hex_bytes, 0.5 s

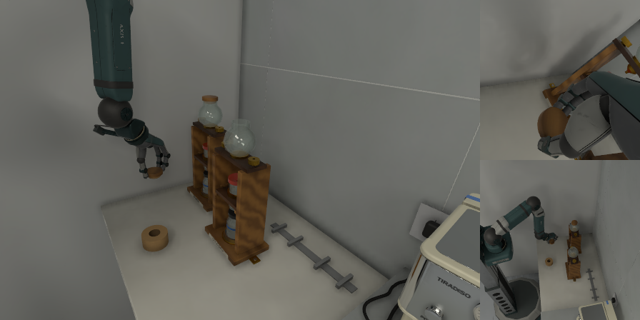R -252 370 722, 0 100 1, 44 -1 90, 45, tips 15 14 124, 21 74 125, 4 74 125. Base. Camera 540, 2 41 91, 100 -4 0

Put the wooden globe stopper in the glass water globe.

42A84A3C98097F6A1BAFE800800800800800800800800800800800800
